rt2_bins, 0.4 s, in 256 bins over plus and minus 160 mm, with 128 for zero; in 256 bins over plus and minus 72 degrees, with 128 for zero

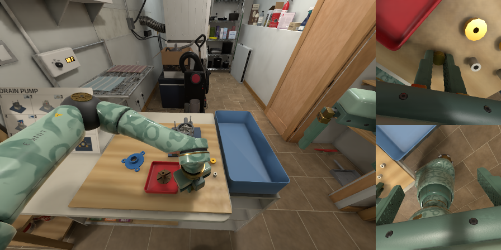R 382 -267 285, 0 0 -100, -32 -95 0, 110. L 375 31 26, 1 0 -100, 63 -77 0, 17. Camera 177 14 494, 75 12 -65, 16 -99 0

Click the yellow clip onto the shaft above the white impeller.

0 128 128 128 128 128 128 0 129 128 169 128 128 128 234
